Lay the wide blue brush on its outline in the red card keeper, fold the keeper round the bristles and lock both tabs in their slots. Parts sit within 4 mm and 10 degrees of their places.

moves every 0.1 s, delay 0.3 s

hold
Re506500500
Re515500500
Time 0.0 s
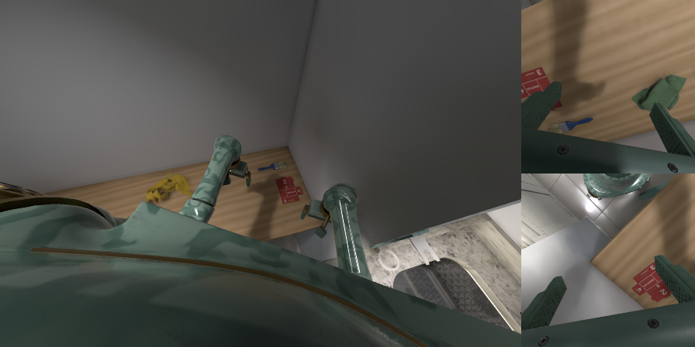C557 R553665298500600500405500531110e554613226 L471664344500600501405499532110e451610274 E518558

Re519500501
hold
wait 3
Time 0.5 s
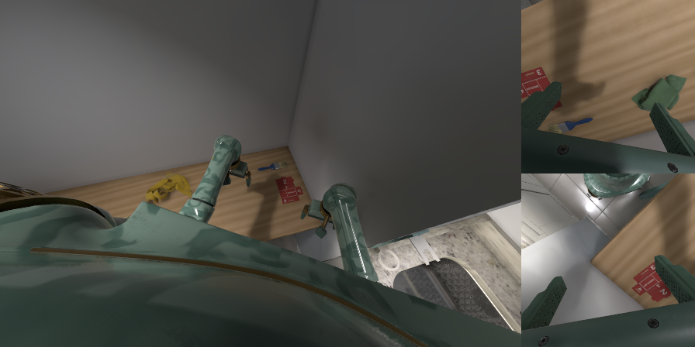C557 R553665298500600499405500531110e559613227 L471664344500600501405499532110e451610274 E518558

B500500502
B500501508
B500501516
B500502524
B500502531
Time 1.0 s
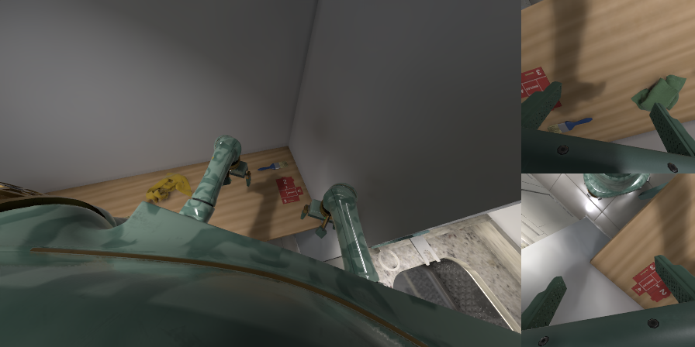C557 R553665298500600499405500531110e559613226 L471664344500600501405499532110e451610274 E518558

B500503538
B500503544
B499504550
B499504556
B500504562
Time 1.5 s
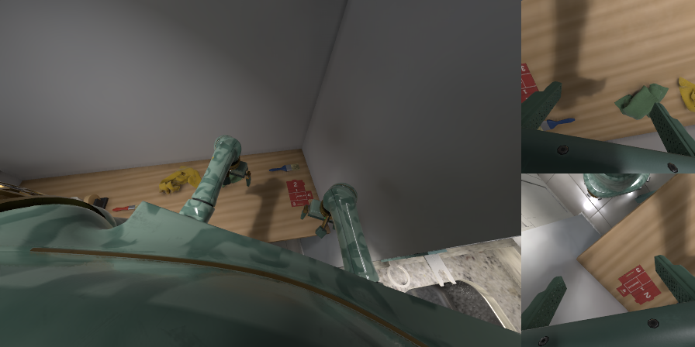C557 R553665298500600499405500531110e559613226 L471664344500600501405499532110e451610274 E518558

B500505567
B499505571
B499505574
B500506577
B500506580
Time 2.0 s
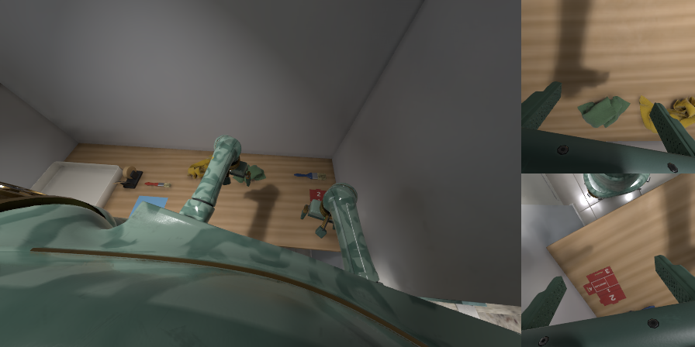C557 R553665298500600499405500531110e559613225 L471664344500600501405499532110e453610275 E518558

B499506582
B499506583
L500499499 B499506582
B499506582
B500506581
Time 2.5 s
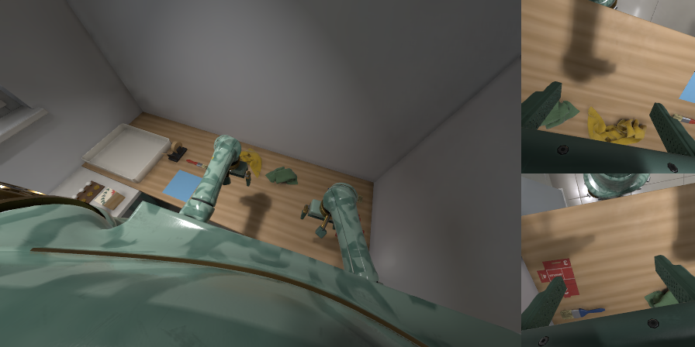C558 R553666298500600499405500531110e559613224 L471664344500600501405499532110e453610275 E518558

B500505579
B499505576
B499505573
B500505569
B500505565
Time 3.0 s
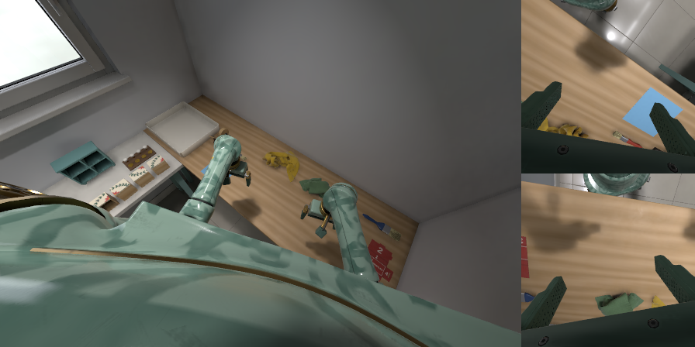C558 R553666298500600499405500531110e559613226 L471664344500600501405500532110e451610274 E518558

B500505560
B500504555
B499503549
B499503542
B500503535
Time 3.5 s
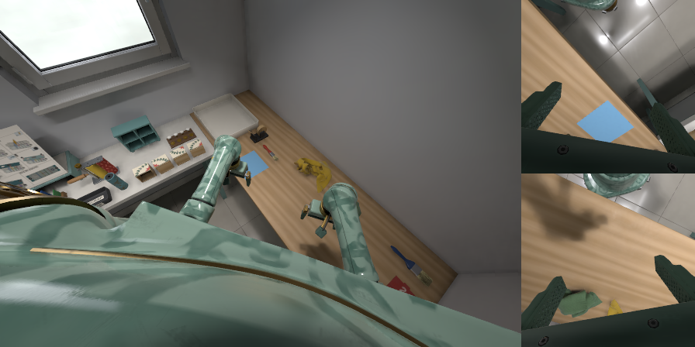C558 R553665298500600499405500531110e559613226 L471664344500600501405500532110e451610274 E518558

B500502528
B500501521
B500501514
hold
hold
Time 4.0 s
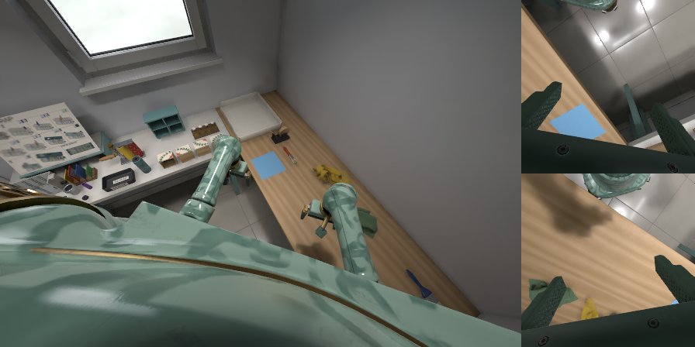C557 R553665298500600499405500531110e560613226 L471664344500600501405500532110e452610274 E518558

hold
hold
hold
E495500
E474500
E442500
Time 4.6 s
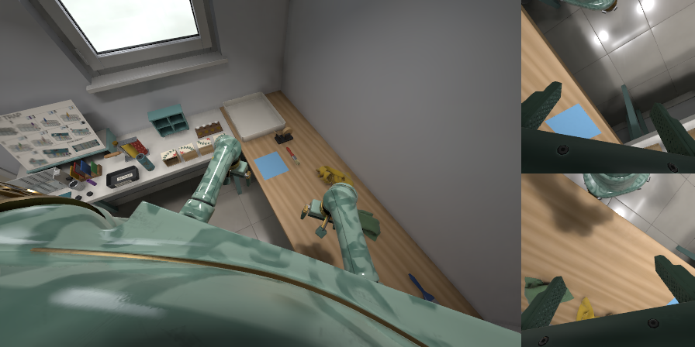C557 R553665298500600499405500531110e559613226 L471664344500600501405499532110e451610274 E518558

E409499
E386499
E379499
E390500
E417500
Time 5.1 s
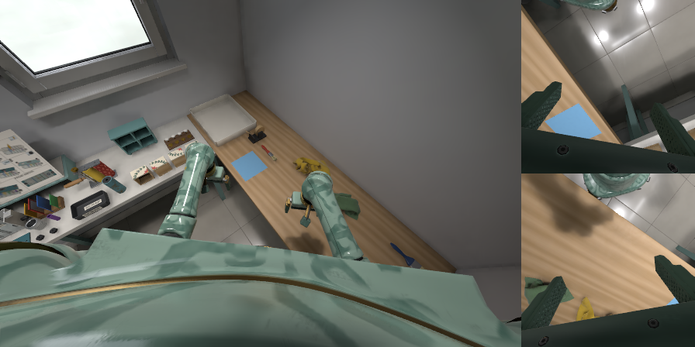C557 R529666312500600499400500499110e558613246 L437664329499600501400499499110e441610256 E499558

hold
hold
hold
hold
hold
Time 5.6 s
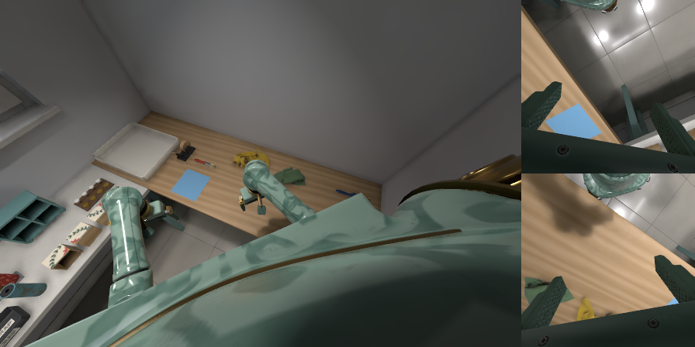C557 R495666317500600499409500458110e548613269 L403664295499600500409499459110e436610230 E475558

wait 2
R500500500 L500500500
R500504500e500504500 L500504500e500504500
R500509500e500509500 L500509500e500509500
R500514500e500515500 L500514499e500515500
R500518500e500519500 L500518499e500519500
R500522499e501521500 L500522500e500521500
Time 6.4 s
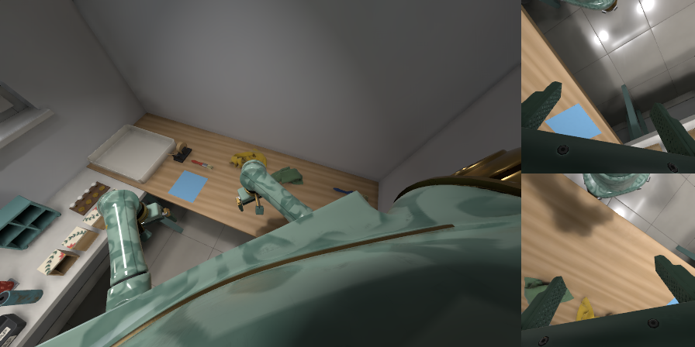C557 R494666317500600499409500458110e548613270 L403664294499600500409499458110e436611230 E475558

R500526499e502521501 L500526500e498521499
R500523500e501520501 L500523500e499521499
R500521500e500520500 L500521500e500520500
R500519500e500520499 L500519500e500520500
R500519500e500520500 L500519500e500520500
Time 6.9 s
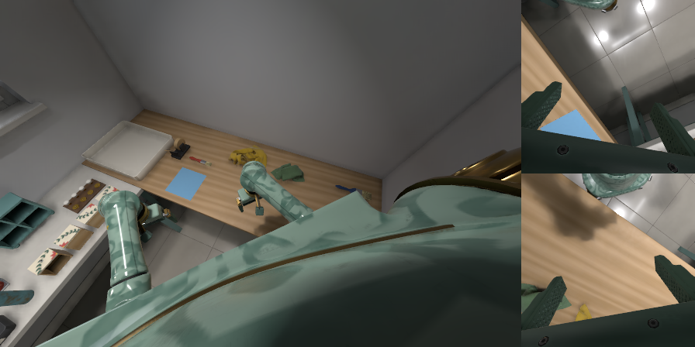C557 R494667317500600499409500458110e548614270 L403666294499600500409499458110e436612229 E475558

R500520500e500520500 L500520500e500520500
R500520500e500520500 L501519500e500520500
R500520499e500520500 L500520499e500520500
R500519499e500520500 L500519499e500520500
R501519500e500520500 L500520500e500520500
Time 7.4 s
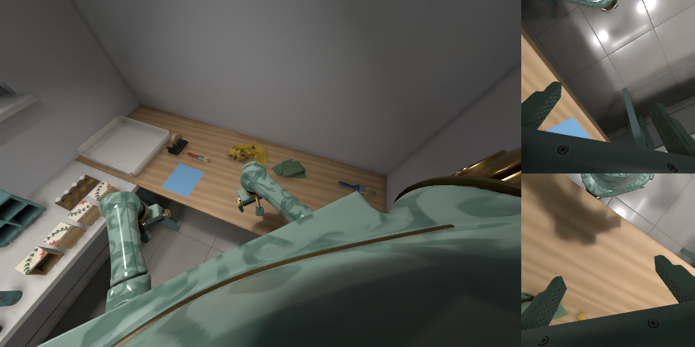C557 R494668317500600499409500458110e548614270 L403666294499600500409499458110e436612229 E475558

R501518500e500520500 L500519500e500520500
R500519500e500520500 L500519500e500520500
R500520500e500520500 L500519500e500520500
R500519500e500520500 L500519500e501520500
R500519499e500520500 L500519500e501520500
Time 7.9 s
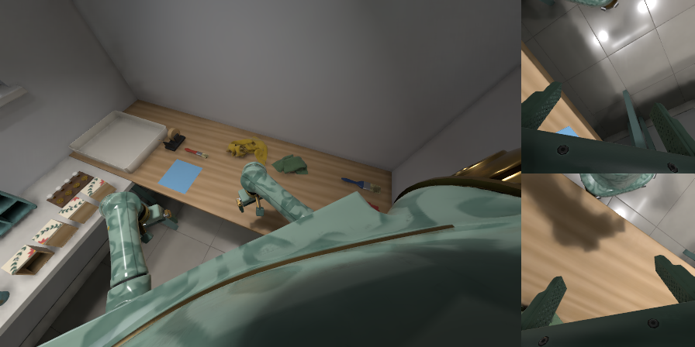C557 R494667317500600499409500458110e548614269 L403666294499600500409499458110e436612229 E475558

R500519499e500520500 L501519499e500520500
R500519500e500520500 L501519499e500520500
R500519500e500520500 L500519500e500520500
R500518500e499520499 L500518500e501520501
R500514500e498520498 L500513500e502520501
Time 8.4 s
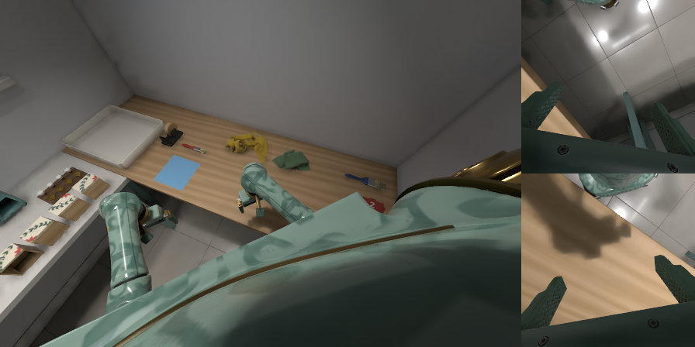C557 R495667316500600499409500458110e549613269 L403666293499600500409499458110e437611228 E475558

R500508500e498515499 L500508500e502515501
hold
hold
hold
hold
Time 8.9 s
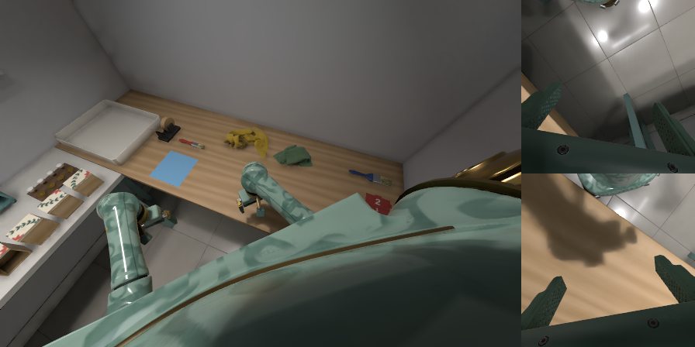C557 R495665315500600499409500458110e548613268 L403664293499600500409499458110e438611228 E475558

R501501500
hold
R500500499e499503499 Le501503501
R500499499e497508497 L500499500e503508502
Re495513496 Le505513503
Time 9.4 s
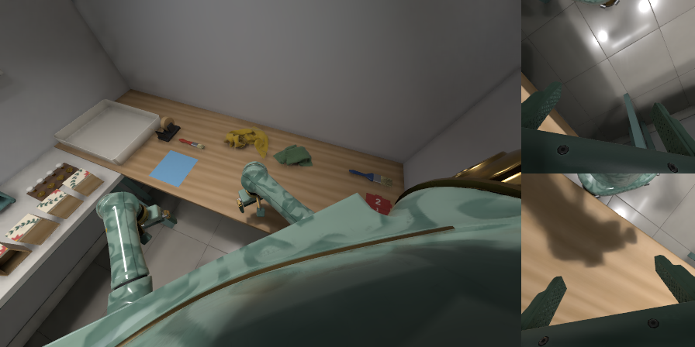C557 R495665316500600499409500458110e549613268 L403664293499600500409499458110e438611228 E475558

Re493515495 Le506515505
Re492516495 Le507515506
R500500500e492514496 L501500500e507514506
Re493511497 L500501500e505511505
Le503506503
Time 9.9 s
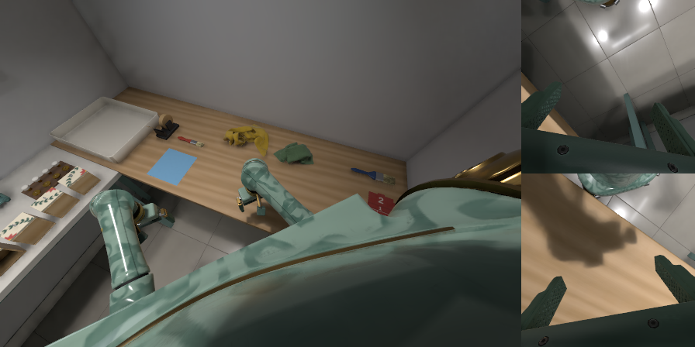C557 R495660315500600499409500458110e547612266 L404658292499600500409499458110e440610229 E475558

hold
hold
hold
hold
hold
Re498503499 Le501503501
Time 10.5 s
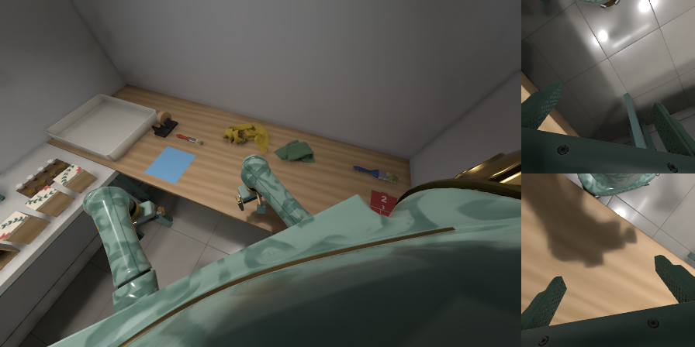C557 R495655314500600499409500458110e544613264 L404654292499600500409499458110e442610231 E475558

hold
hold
hold
hold
hold
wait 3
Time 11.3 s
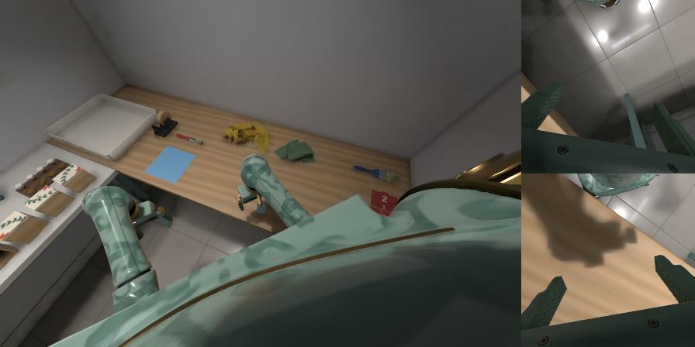C557 R495655314500600499409500458110e544613263 L404653292499600500409499458110e442610231 E475558

hold
hold
hold
hold
hold
hold
R500500500
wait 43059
R515500500500505498460
R531499501501511496460e512503491
R549498501502518493465e518503486
R562498502503522491500
R567499502504524491500
R568499502505525491500
R569498503506525490500e524498485
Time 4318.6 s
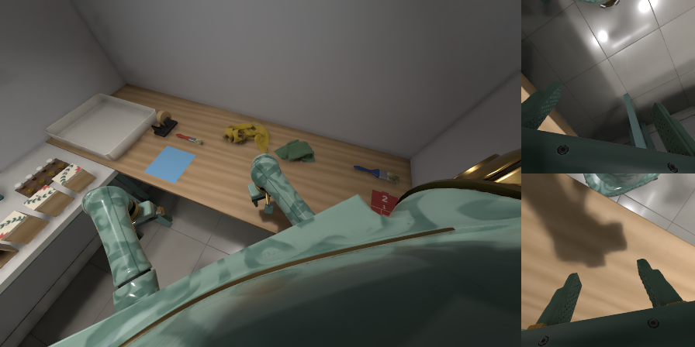C557 R512654315508600501403508477058e551613257 L404653291499600500409499458110e443610231 E475558

R569498503506524490500e527497489
R569498502507524491500e527495489
R568498502508524491500e528494489
R568498502509524491500e529493491
R568498503510523491500e529492492
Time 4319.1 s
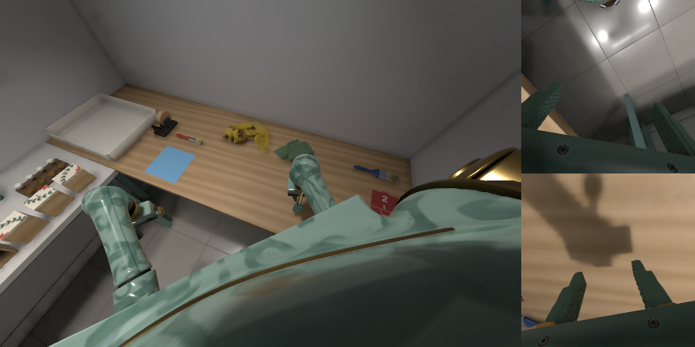C557 R549653317525597503406524524058e564612249 L404653291499600500409499458110e443610231 E475558

R568498503511523491500e529490492
R568498502512522491500e528489492
R567498502513522492500e526489493
R567498502513521492500e524489495
R567498502514521492500e522489497
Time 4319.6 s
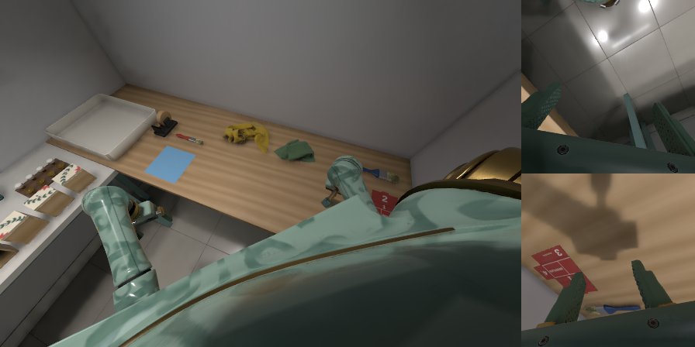C557 R586652318542590506431528566058e580607245 L404653291499600500409499458110e443610231 E475558

R568498503515521492500e521489499
R567498503516520492500e519490500
R564498502516518493500e516491502
R552498501513515494500e512493503
R538499501510511495500
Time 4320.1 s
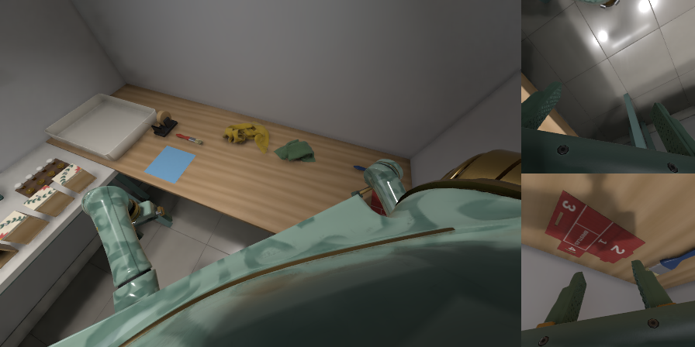C557 R623651320558581508467514593058e592601244 L404653291499600500409499458110e443610231 E475558

R520500501
hold
R499500499500500500500
hold
hold
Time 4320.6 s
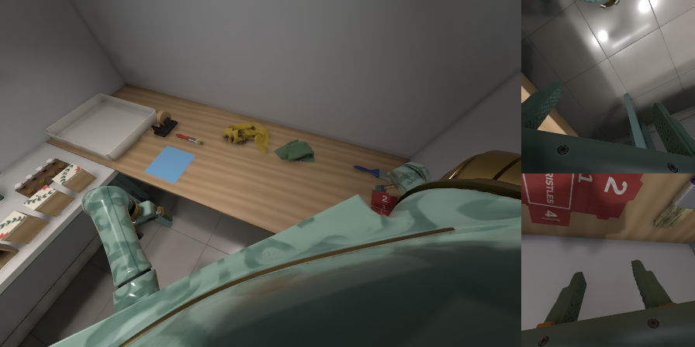C557 R645650321566574510488498599058e596599245 L404653291499600500409499458110e443610231 E475558

R500500500
R500502500e490509501 L500502500
R500508500e470527505 L500509500e500509500
R499517500e456541510 L500517499e500517500
R499523500e454543515 L500523499e500522499
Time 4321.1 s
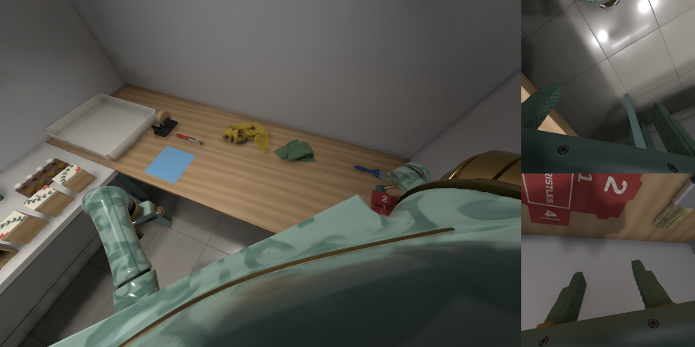C557 R645650321566574510488498599058e594600245 L404653291499600500409499458110e442610231 E475558

R500526499e456539518 L500525500e499522499
R500523499e462533518 L500523500e499521500
R499520500e466530519 L500520500e499520501
R500516500e468528522 L500515500e500521501
R500508500e470522523 L499508500e499516501
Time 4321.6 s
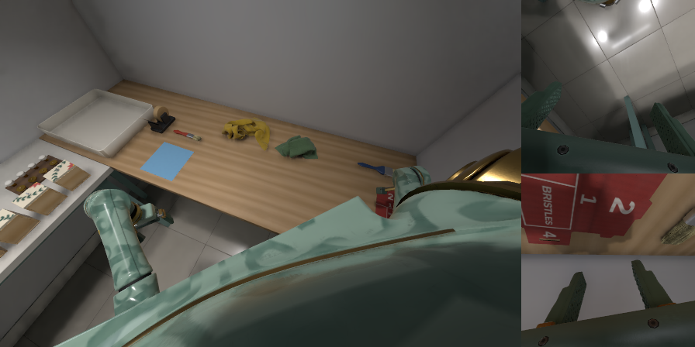C557 R645652319566575510487498599058e572611252 L405655290499600500409499458110e443611229 E475558

Re480510516 Le498507501
L500499500
R500500499
hold
hold
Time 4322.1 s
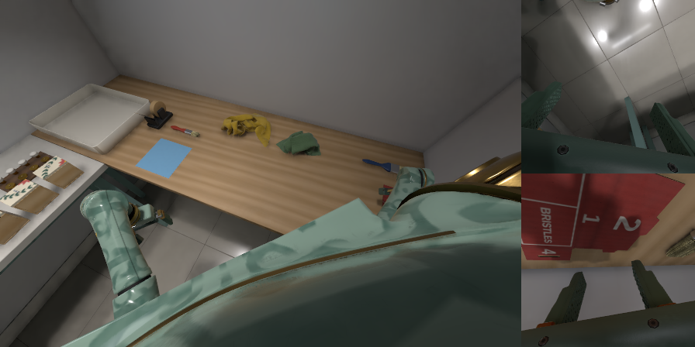C557 R646650318566574510487498599058e561613259 L405653289499600500409499458110e444611227 E475558

R502505501
R505511501
R506514502
R506514502
R504513502
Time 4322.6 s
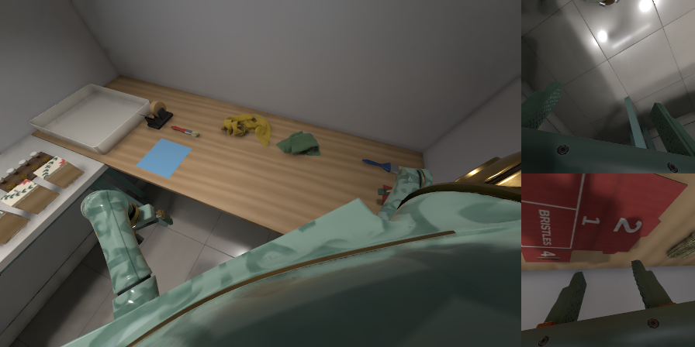C557 R647653318566574510488498599058e562613259 L405653289499600500409499458110e443611228 E475558

R502512500
R500509500
hold
hold
hold
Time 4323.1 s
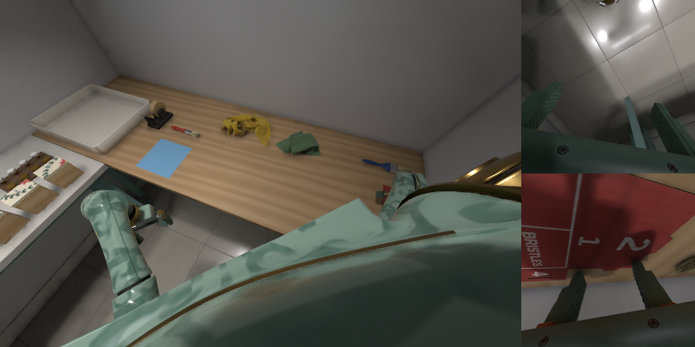C557 R649659319567574510488498599057e564613260 L405653289499600500409499458110e443611228 E475558

Re507499495
Re517497487
Re523495484
Re524494485
R500504500
R499505500
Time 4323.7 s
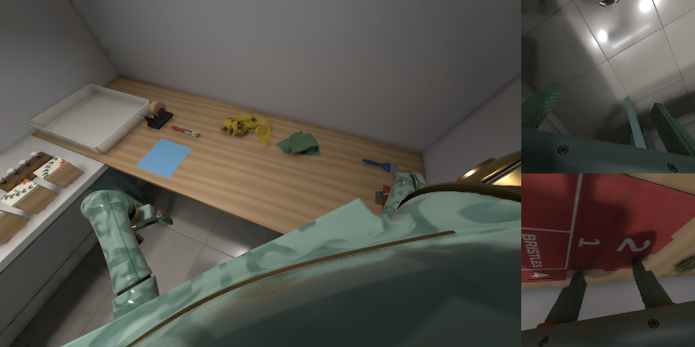C557 R649659319567574510488498599058e570612256 L405653289499600500409499458110e443611228 E475558

R493506500500498502500
R485506500499497504500e497500493
R476506500499496506500
R471506500499495506500
R470506500498494506500
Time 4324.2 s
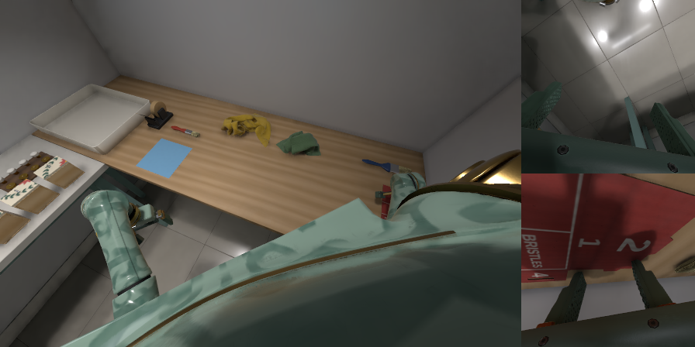C557 R648659319567574510487498599058e573611253 L405653289499600500409499458110e443611228 E475558

R469506499498494507500
R469506499498494507500
R470506499498494507500
R469506499498494507500
R468506499497494507500e490500493
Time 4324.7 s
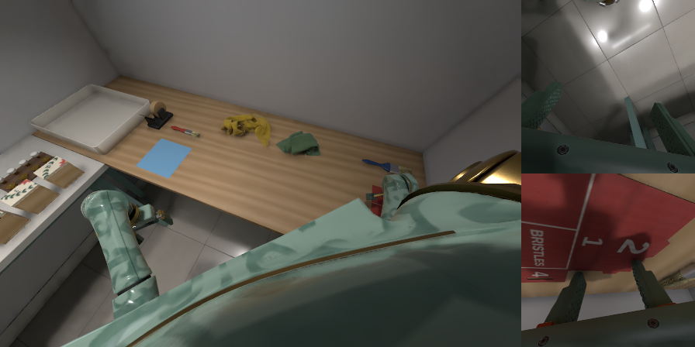C557 R635659319560579515478498598057e567611248 L405653289499600500409499458110e443611228 E475558

R468506499497494508500e492500493
R469506499497494508500e495499492
R470506499497495507500e496498493
R470506499497495507500e499498492
R468506499497494507500e502498491
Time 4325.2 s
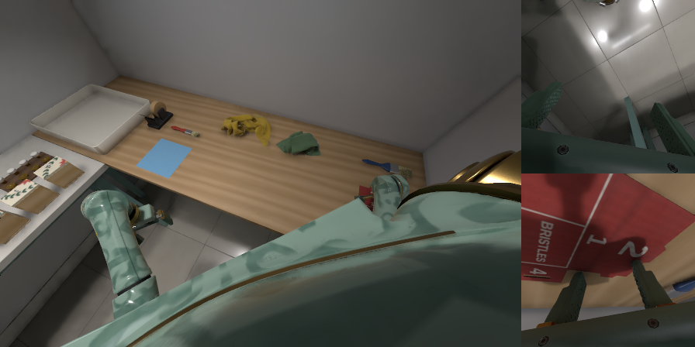C557 R619659319550584520466498594057e562611242 L405653289499600500409499458110e443611228 E475558

R468506499497494506500e500498492
R468506499497494506500e500498493
R469506498497494507500e503498494
R469506498496494507500e501499496
R468506498496494507500e501499497
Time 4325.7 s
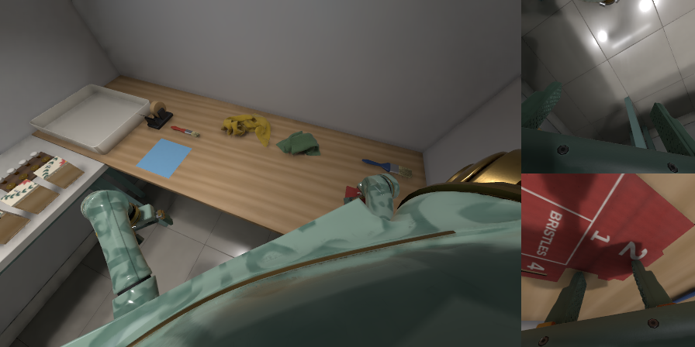C557 R604660319541589522457498590057e562610238 L405653289499600500409499458110e443611228 E475558

R469506498496494506500e504498497
R469506499496494506500e500499498
R469506498496494506500e495501500
R469506498496494506500e498501501
R469506498496494506500e503500501
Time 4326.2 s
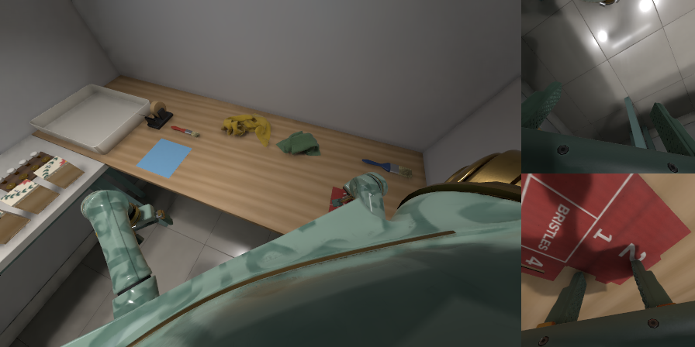C557 R589660319531593521448498585057e563609236 L405653289499600500409499458110e443611228 E475558

R470506498496494506500e501500502
R473506498496495505500e495501502
R476504498497496504500
R485494498e496501501
R493481498e504501502
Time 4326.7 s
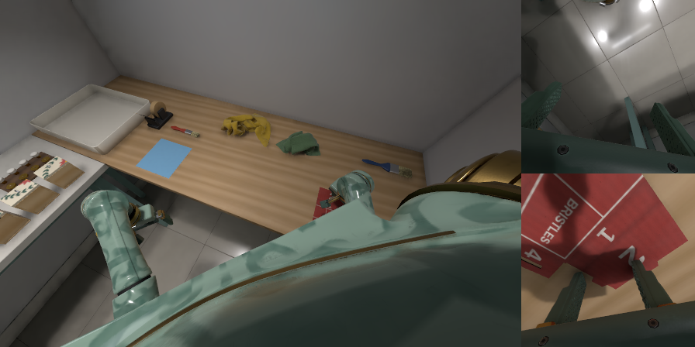C557 R577660319523595520440498580058e563609236 L405653289499600500409499458110e443611228 E475558

R499472499e502501504
R501473500e494502505
R500484500e493501504
R500495500e497500502
R500500500499500500500e500500501
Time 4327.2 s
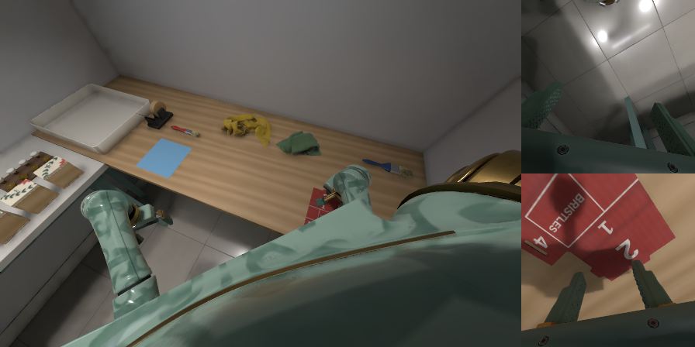C557 R571651318519596518437498578058e561609237 L405653289499600500409499458110e443611228 E475558

Re500500501
hold
R500497500500500500510 L500499501500501500460
R502486500500499500500e502502504 L501496508501504500460
R507475503498495499500e501504512 L503493516501509499460
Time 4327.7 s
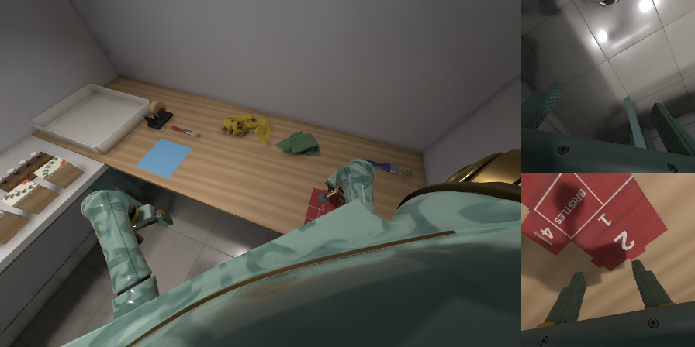C557 R571649318519597517437498578058e560610238 L405653289499600500409499458110e443611228 E475558

R525475512493480496500e514505527 L504490522501512499468
R543482521488466493500e541501537 L503488527502514500500
R552492526485458492500e561492538 L504486531503517500500
R555499527484456493500 L506484534503519499500
R555502526484456494500 L505484535503519500500
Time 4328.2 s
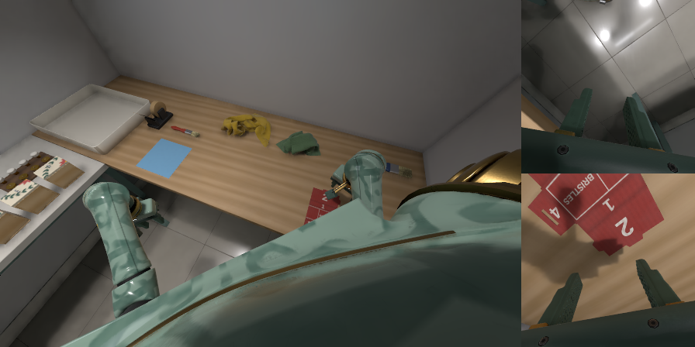C557 R578640321519597515422506563068e569611248 L407650296500600502404501471038e441609234 E475558

R554502527484456495500 L504484536504520500500
R554503527483456496500 L505484536504520500500
R554503527483456497500 L505484535504520500500
R555503527483456498500e528470535 L505484536504520500500
R554505527483457499500e519471538 L505484535504519501500
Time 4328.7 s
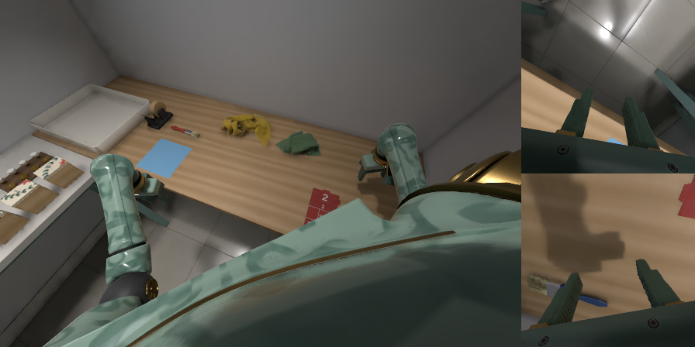C557 R608640336524597502405524480068e601597266 L409641315502600507400501508038e433602247 E475558

R551511526484461501500e511474540 L504486531503517501500
R546517523487467501500 L503487527503515501500
R535520517492478500500 L503489523503513500500
R523520511497488500500 L502491518503510500500
R511514505500494500500 L501495510502505500500
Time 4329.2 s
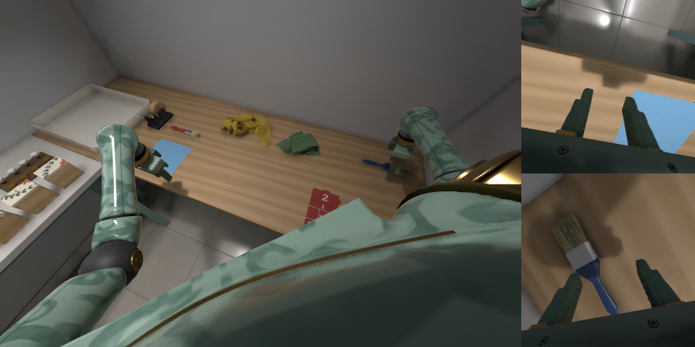C557 R637644351527596490449505414068e610582288 L411633334504599511409499542038e426591260 E475558

R503506501501498499500
hold
L500500499500500500500
hold
hold
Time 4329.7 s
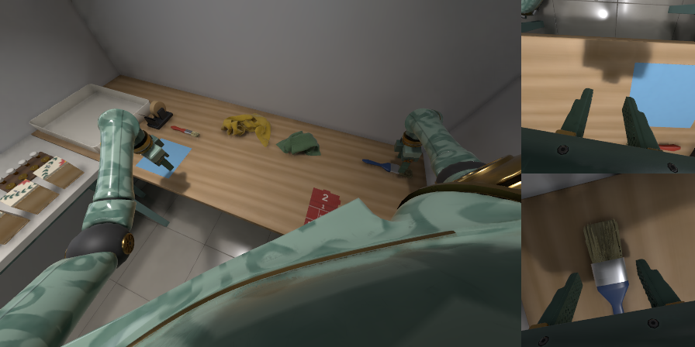C557 R646650355528595489465500406068e608580295 L412630341505599513415497553038e425587263 E475558

hold
R500509500
R501519501499499500500
R501521502
R500517501
R499509500
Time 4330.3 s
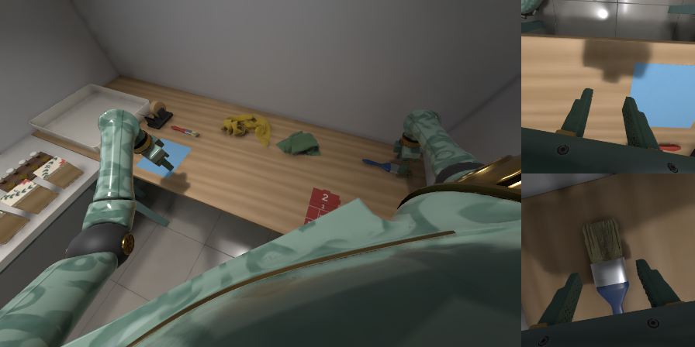C557 R646652355529595489465500406068e607580295 L412630341505599513415497553038e425587263 E475558

hold
hold
hold
R500500499500500500460
R500499499500500500460
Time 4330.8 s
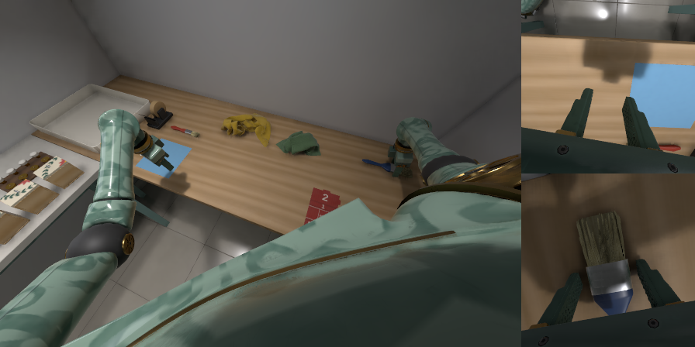C557 R646659356529595489465499406068e603581300 L412630340505599513415497553038e425587263 E475558

R500499500500501500460
R500499500500500500490
R500493500500500500490
R500481499501500500490
R490473497501498500500
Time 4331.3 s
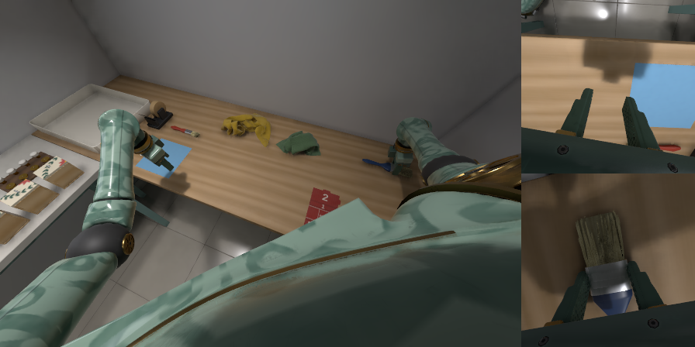C557 R646659356529595489465499406047e603581300 L412630340505599513415497553038e425587263 E475558

R471473493500494501500
R455480490499490502500
R444489488499488503500
R439495487499487503500
R437497487499487502500e494513483
